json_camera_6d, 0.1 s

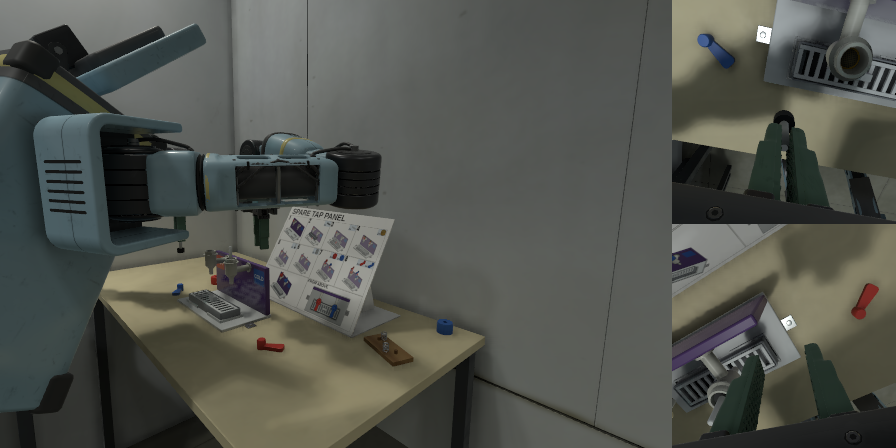R -181 45 864, -1 99 15, 47 13 -87, 34. L -433 36 989, -3 99 13, 67 12 -73, 6. Base. Camera 376, 1 -99 -14
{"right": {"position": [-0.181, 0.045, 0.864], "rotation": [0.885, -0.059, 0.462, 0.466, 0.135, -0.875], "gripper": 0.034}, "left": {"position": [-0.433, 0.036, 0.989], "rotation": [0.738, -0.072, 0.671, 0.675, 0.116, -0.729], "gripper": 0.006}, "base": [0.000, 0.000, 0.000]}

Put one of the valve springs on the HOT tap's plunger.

{"right": {"position": [-0.128, 0.065, 0.838], "rotation": [0.950, -0.037, 0.311, 0.313, 0.142, -0.939], "gripper": 0.034}, "left": {"position": [-0.379, 0.017, 0.996], "rotation": [0.743, -0.073, 0.665, 0.668, 0.125, -0.733], "gripper": 0.000}, "base": [0.000, 0.000, 0.000]}
